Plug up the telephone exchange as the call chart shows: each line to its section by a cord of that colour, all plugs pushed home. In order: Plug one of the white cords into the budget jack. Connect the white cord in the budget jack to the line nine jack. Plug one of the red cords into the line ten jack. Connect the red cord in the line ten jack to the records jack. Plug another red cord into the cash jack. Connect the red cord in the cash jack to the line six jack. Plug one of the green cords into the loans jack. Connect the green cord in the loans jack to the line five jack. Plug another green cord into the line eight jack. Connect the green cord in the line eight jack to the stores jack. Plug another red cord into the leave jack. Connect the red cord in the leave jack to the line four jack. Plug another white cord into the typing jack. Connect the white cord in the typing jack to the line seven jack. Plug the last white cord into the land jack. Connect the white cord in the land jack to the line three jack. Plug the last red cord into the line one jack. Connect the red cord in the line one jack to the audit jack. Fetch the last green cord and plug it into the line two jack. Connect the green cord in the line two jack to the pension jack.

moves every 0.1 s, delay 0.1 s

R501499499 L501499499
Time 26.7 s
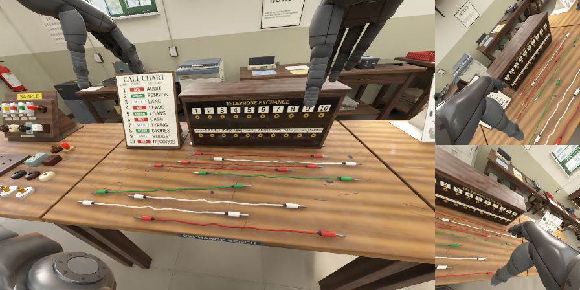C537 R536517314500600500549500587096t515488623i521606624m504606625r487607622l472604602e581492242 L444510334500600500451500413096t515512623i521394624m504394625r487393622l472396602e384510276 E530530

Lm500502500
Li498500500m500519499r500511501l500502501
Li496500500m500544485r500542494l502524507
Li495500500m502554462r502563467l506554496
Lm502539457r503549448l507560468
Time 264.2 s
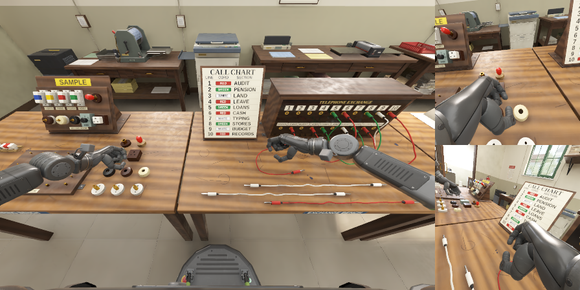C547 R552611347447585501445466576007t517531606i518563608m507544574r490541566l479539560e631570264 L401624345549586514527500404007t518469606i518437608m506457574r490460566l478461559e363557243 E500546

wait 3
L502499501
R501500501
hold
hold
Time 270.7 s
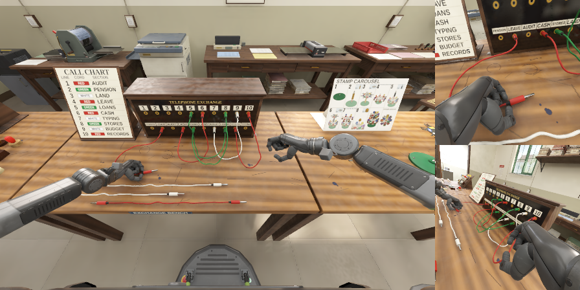C547 R552611347448585501445466576007t517531606i518563608m507544574r490541566l479539560e631570264 L408651347549586512524500403007t518469606i518437607m506457574r490460566l478461559e367575251 E500546

L500502499
Lt499498500i500502500
Lt499496500i500505500
hold
Lt500496500i501504500
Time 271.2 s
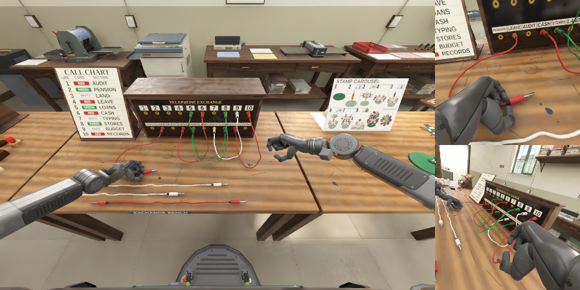C547 R552611347447585501445466576007t517531606i518563608m507544574r490541566l479539560e631570264 L408651347549586512524500403003t518467606i518440607m506457574r490460566l478461559e367575251 E500546

Li501504500
Li500504500
Lt499498500i500504500
Lt499500499i500501499
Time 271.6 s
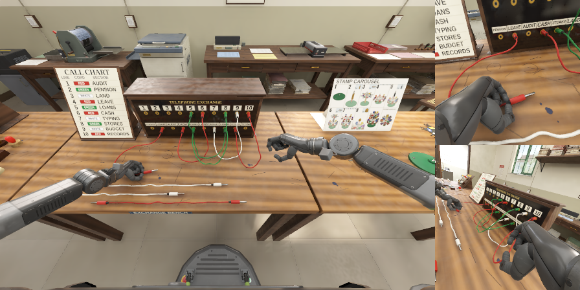C547 R552611347447585501445466576007t517531606i518563608m507544574r490541566l479539560e631570264 L408651347549586512524500403000t518464606i519445608m506457574r490460566l478461559e367575251 E500546

Lt500496498i501505498m500500498r500500498l501500498
Lt500493496i501508496m500500497r500500497
Lt500492496m500500497r500500497l501500497
L500498499i501507496m500500497r500500497
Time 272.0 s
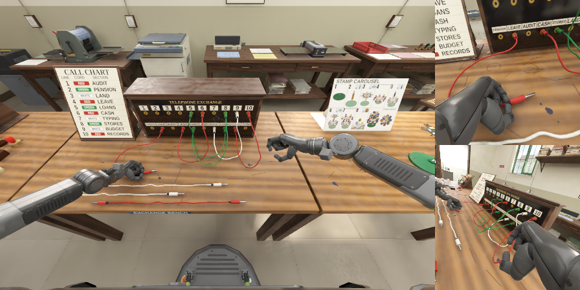C547 R552611347447585501445466576007t517531606i518563608m507544574r490541566l479539560e631570264 L408651347549586512524500403000t518464605i519446607m507457572r490460564l479461557e367575251 E500546

L500494499m500500497r500500497l501500498
L500487500t500493497i501506497m500500497r500500497l500500498
L500482500t500496499i501504499m500500497r500500497l500500498
L500476500t500497499i500503499m500500497l500500498
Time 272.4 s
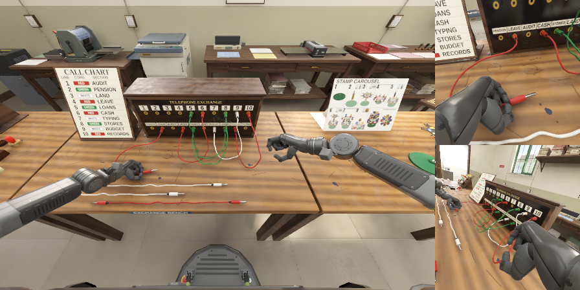C547 R552611347448585501445466576007t517531606i518563608m507544574r490541566l479539560e631570264 L408648346549586512524500403000t518463606i519446607m507457568r490460560l479461555e367573250 E500546

L501475500m500500497r500499498l500499498
L501482500t500496498i501504498m500499498
Ll500499499
Lr500498499
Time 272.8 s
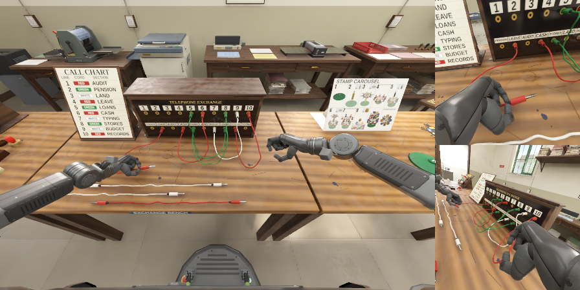C547 R552611347447585501445466576007t517531606i518563608m507544574r490541566l479539560e631570264 L409641347549587512524500403000t518464606i519446608m507456564r490459558l479460552e365569249 E500546

hold
hold
L504489498498494499500t501494497i501505497l500499500
L509477496496487498500i501506497m500499499r499500499l500499499
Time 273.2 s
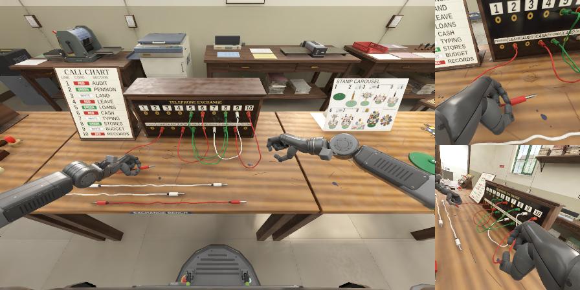C547 R552611347448585501445466576007t517531606i518563608m507544574r490541566l479539560e631570264 L409640346549586512525499403000t518464606i519446608m507456564r490457557l478459552e365569249 E500546

L516464493493480498500
L521457493491474497500t500492496i501507496
L526457497489470496500t500491495i501508495m500500499r500499499
L531460501488467496500t501489495i502509495e512522531
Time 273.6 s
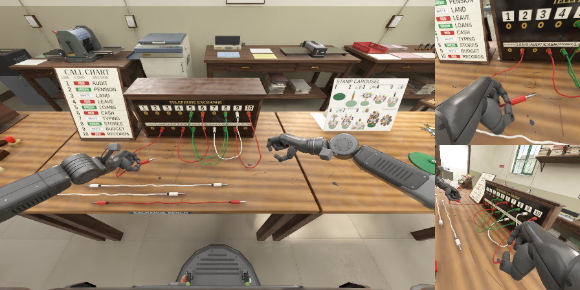C547 R552611347448585501445466576007t517531606i518563608m507544574r490541566l479539560e631570264 L415626344548586518553488416000t518463606i519447608m507455563r490458556l478458551e365568250 E500546

L535468505488466496500t501488494i502510494e522533548
L536474509488466496500t501487493i501512493e533535560
L538478511487465495500t502487492e544533568
L540479513487466496500i501512492e550518571
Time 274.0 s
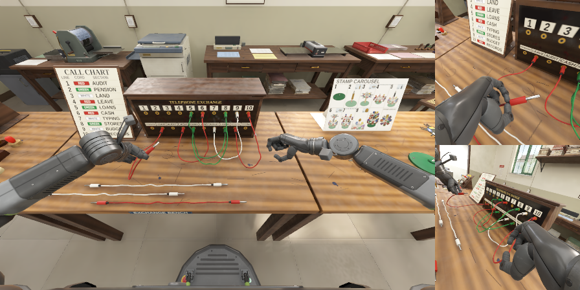C547 R552611347448585501445466576007t517531606i518563608m507544574r490541566l479539560e631570264 L429613347542587526584473453000t517462606i520447608m507455563r490457556l478458551e377581272 E500546

L541481516487467496500e550499569
L540482521488469496500e547478564
L532487529491474497500e542472551
L523492535494481499500e538475539
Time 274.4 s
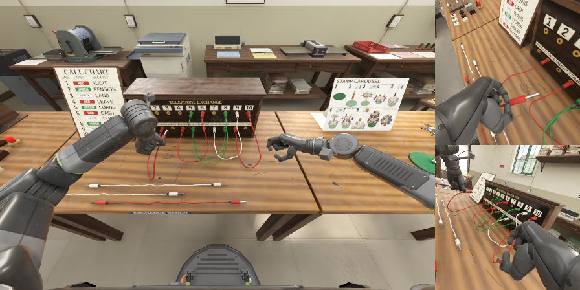C547 R552611347447585500445466576007t517531606i518563608m507544574r490541566l479539560e631570263 L444606355535589529593463501000t517462606i520447608m507455563r490457556l478458551e395576297 E500546

L514499539496490499500e530478528
L508503542e525482521
L504504542e524486517
L504504541
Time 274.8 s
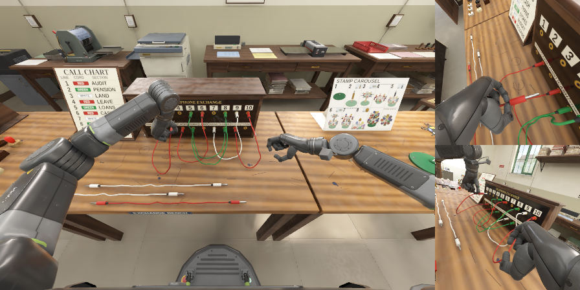C547 R552611347447585500445466576007t517531606i518563608m507544574r490541566l479539560e631570263 L449606372531590529592463515000t517462606i520447608m507455563r490457556l478458551e407568307 E500546

L503503533
L501503523
L500501511
L499500503t502489494i501511494
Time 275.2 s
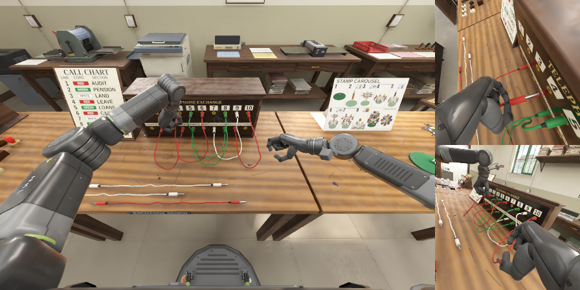C547 R552611347447585500445466576007t517531606i518563608m507544574r490541566l479539560e631570263 L450607385532590529592463515000t517462606i520447608m507455563r490457556l478458551e414566311 E500546

Lt502493496i501507496
Lt501494497i500506497
hold
hold
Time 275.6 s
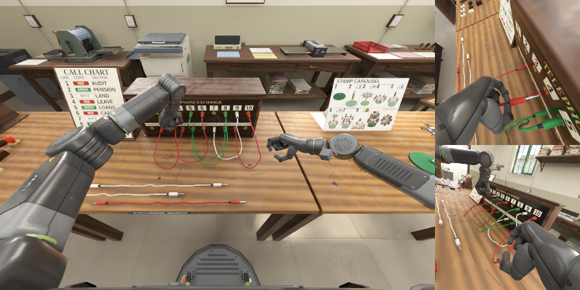C547 R552611347447585501445466576007t517531606i518563608m507544574r490541566l479539560e631570263 L450607385532590529592463514000t517463606i520447608m507455563r490457556l478458551e414566311 E500546

Lt502493497
L498499498
hold
hold
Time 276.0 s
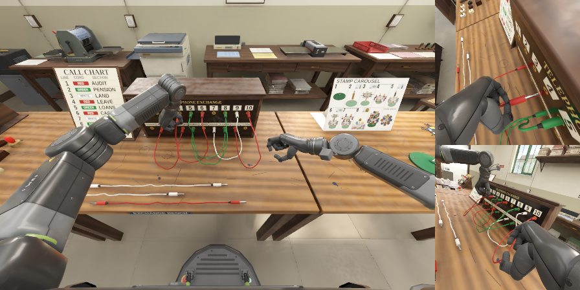C547 R552611347447585500445466576007t517531606i518563608m507544574r490541566l479539560e631570263 L450607385532590529592463514000t516463606i519447608m507455563r490457556l478458551e414566311 E500546

hold
L498499503496500499500
L498499506493500499500
L498498506492500499500
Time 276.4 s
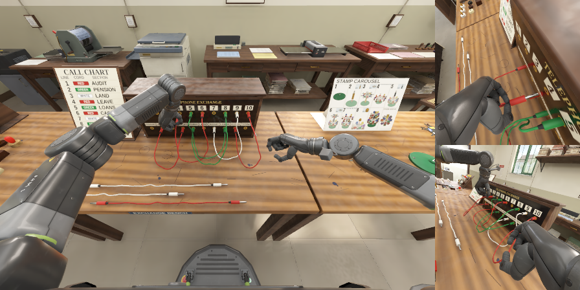C547 R552611347447585501445466576007t517531606i518563608m507544574r490541566l479539560e631570263 L450608386533591526591463516000t516463606i519447608m507455563r490457556l478458551e417565312 E500546

L498499504493500499500
L498499502
hold
hold
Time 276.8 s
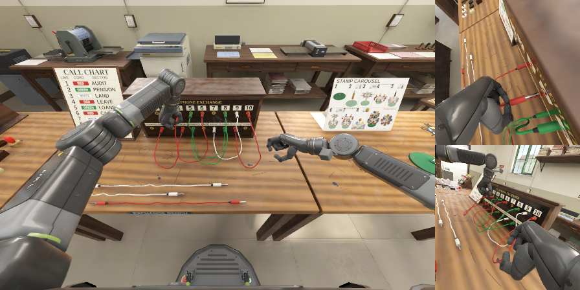C547 R552611347447585500445466576007t517531606i518563608m507544574r490541566l479539560e631570263 L450608387534592519591463519000t516463606i519447608m507455563r490457556l478458551e420564313 E500546

hold
hold
L499498503501500500500
L499498507
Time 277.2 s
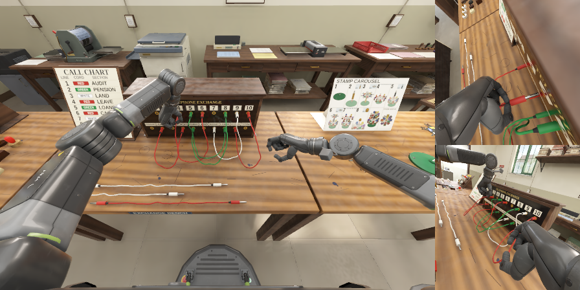C547 R552611347447585501445466576007t517531606i518563608m507544574r490541566l479539560e631570263 L450608388534592520591463518000t516463606i519447608m507455563r490457556l478458551e421563314 E500546

L500498508
L500499507
L499499504501500500500
hold
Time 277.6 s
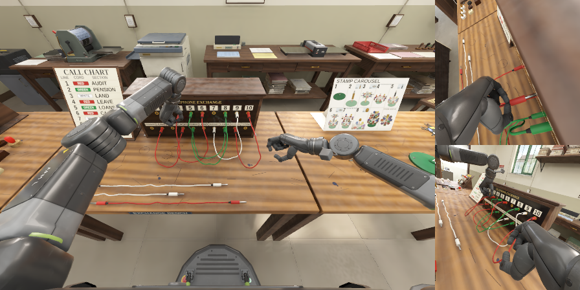C547 R552611347447585500445466576007t517531606i518563608m507544574r490541566l479539560e631570263 L450607391534592520591463518000t516463606i519447608m507455563r490457556l478458551e424562315 E500546

hold
hold
hold
hold
L500499502500501500500
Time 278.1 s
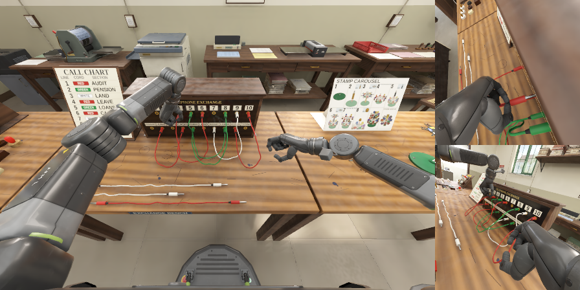C547 R552611347447585500445466576007t517531606i518563608m507544574r490541566l479539560e631570263 L450607391533592520591463518000t516463606i519447608m507455563r490457556l478458551e424562315 E500546

L500499504
L500499506
L500499508
L500498510t502492496i501508496
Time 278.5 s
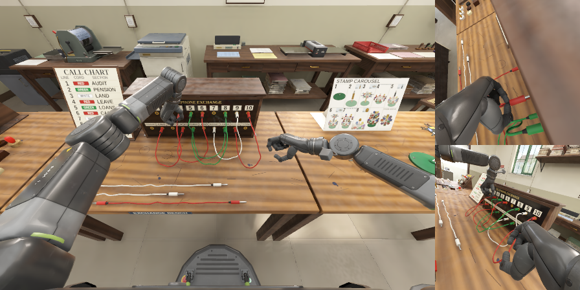C547 R552611347447585501445466576007t517531606i518563608m507544574r490541566l479539560e631570263 L450608394534592520591463517000t516463606i519447608m507455563r490457556l478458551e427561316 E500546

L500498510t502490495i502509495
L500498511t503489494i502510493
L500498512t504488493i503512492
L500498511t504487492i502513491
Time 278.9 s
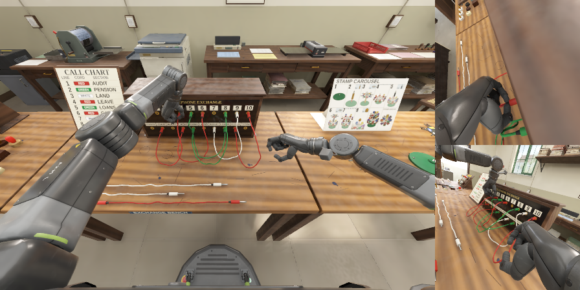C547 R552611347447585501445466576007t517531606i518563608m507544574r490541566l479539560e631570264 L450607398534592520591463518000t516462606i520447608m507455563r490457556l478458551e434559318 E500546

L500498510t503486492
hold
Lt504487492
hold
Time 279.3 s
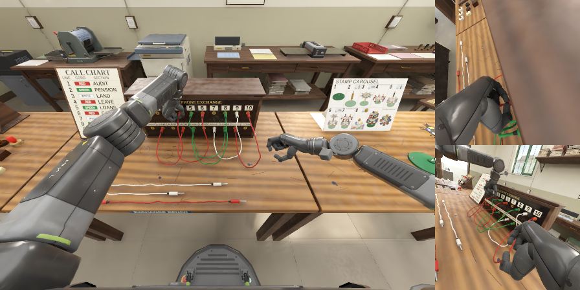C546 R552611348447585501445465576007t517531606i518563608m507544574r490541566l479539560e631570265 L450607399533592520591463518000t515461606i519446608m507455563r490457556l478458551e437558319 E500546

hold
hold
L499501505
L499504502
L499504500t504492494i502509494m500501503r500501502l500501501
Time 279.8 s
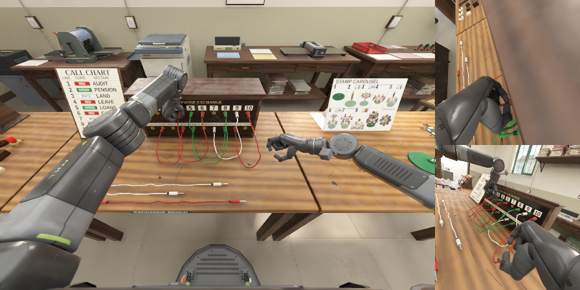C546 R552611348447585501445465576007t517531606i518563608m507544574r490541566l479539560e630570265 L450608399533592520591463518000t515461606i519446608m507455563r490457556l478458551e435559319 E500546

L499503500t503501499i500499498m500501506r500501504l500501503
L499501500t502507502i498492500m500502508r500503507l501502506
L498499499t501507502i496491501m500501508r500502507
L496494492t501507502i497492502m499500506r500501505
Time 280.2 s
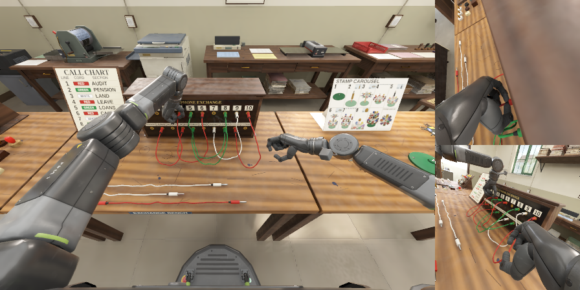C547 R552611347447585501445466576007t517531606i518563608m507544574r490541566l479539560e631570264 L450608398534592521591463517001t517465606i519442607m507457570r490459562l478460556e432560317 E500546

L495489484500501500500t500503500i499497501m500500502l500500502
L495486473500504500500t500500499m500499501r500500502l500500502e464504492
L495486464500507500500i500501499e457505488
L496485454500509500500e453505484
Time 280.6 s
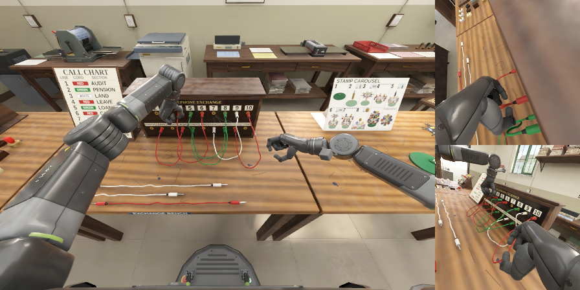C547 R552611347447585500445466576007t517531606i518563608m507544574r490541566l479539560e631570263 L449604390534592519592463514008t517469607i518436608m507457574r490460566l478461559e418562313 E500546

L497486446499512500500e452504480
L492490441500517500500e449505474
L484497439503522499500e444508465
L471511446507527499500e436511451
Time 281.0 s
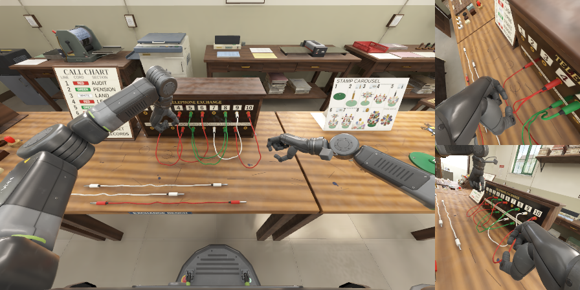C547 R552611347447585500445466576007t517531606i518563608m507544574r490541566l479539560e631570263 L447600368536592514593464495007t517469606i518437608m507456574r490460566l478461559e397564302 E500546

L460526456511532499500e434510437
L453535465513535499500
L450539469514536499500
L451539471515535499500
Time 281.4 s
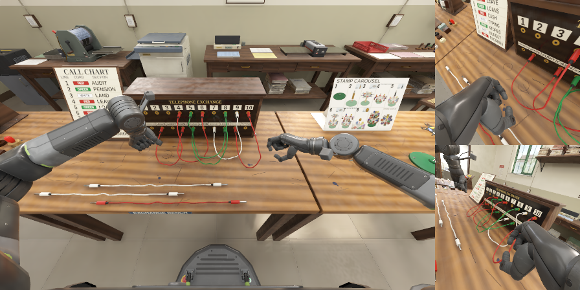C547 R552611347447585500445466576007t517531606i518563608m507544574r490541566l479539560e631570263 L431611350543590511580468449007t517469606i518437608m507456574r490460566l478461559e372566272 E500546

L452539472515535499500
L456535475514532499500
L461530479512527499500
L466526482511524499500
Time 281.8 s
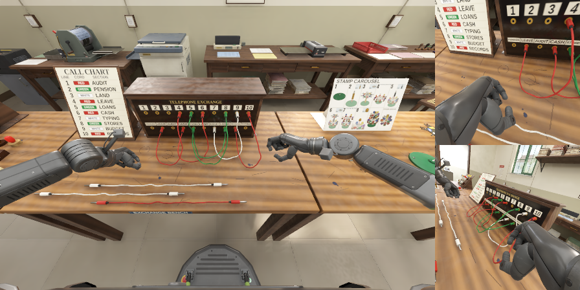C547 R552611347447585501445466576007t517531606i518563608m507544574r490541566l479539560e631570264 L413626339548588506546481413007t517469606i518437608m507456574r490460566l478461559e363558247 E500546

L473521486509519499500
L480515490506513499500
L485511493505511500500
L486511493505510500500
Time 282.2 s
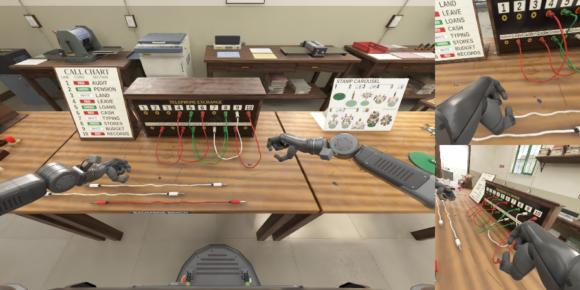C547 R552611347448585501445466576007t517531606i518563608m507544574r490541566l479539560e631570264 L403634333550586504523491403007t517469606i518437608m507456574r490460566l478461559e363555242 E500546

L486511492504510500500
L486512492504510500500
L486511493505511500500
L487510493505510500500
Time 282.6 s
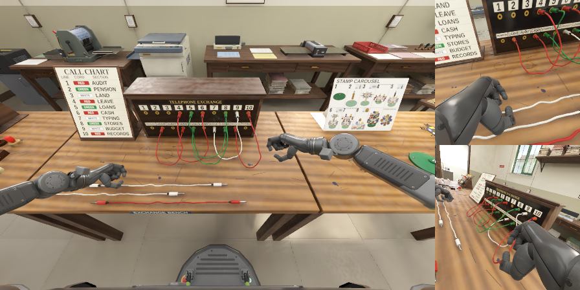C547 R552611347448585501445466576007t517531606i518563608m507544574r490541566l479539560e631570264 L397639330551586502509497400007t517469606i518437608m507456574r490460566l478461559e362555241 E500546

L493505496503506500500
hold
hold
hold
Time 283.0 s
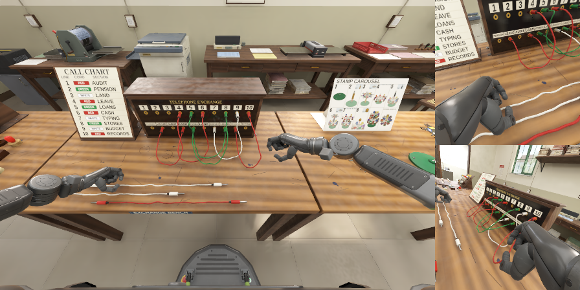C547 R552611347448585501445466576007t517531606i518563608m507544574r490541566l479539560e631570264 L394642328551586501502501400007t517469606i518437608m507456574r490460566l478461559e363556241 E500546

hold
hold
L501499501
L502499501
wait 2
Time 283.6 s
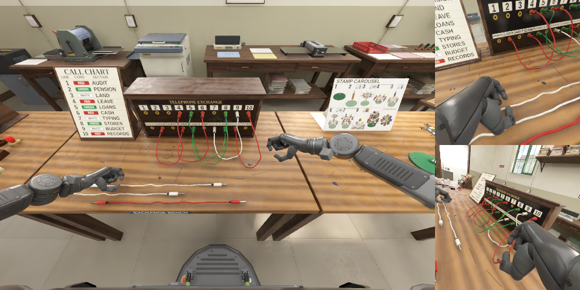C547 R552611347448585501445466576007t517531606i518563608m507544574r490541566l479539560e631570264 L395641329551586501502501400007t517469606i518437608m507456574r490460566l478461559e363556241 E500546

hold
B500498500
B500493500
B500484500
B500473500
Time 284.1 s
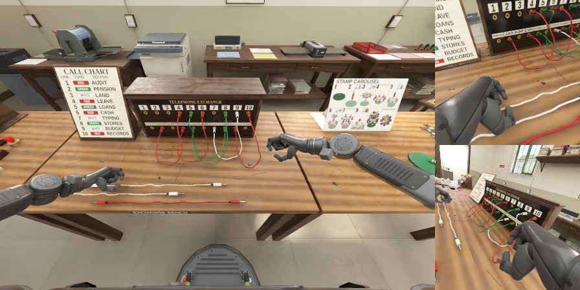C547 R553611347448585501445466576007t517531606i518563608m507544574r490541566l479539560e634570264 L395642329551586501502501400007t517469606i518437608m507456574r490460566l478461559e365556241 E500546

B500463500
B500454500
B499448500
B499442500
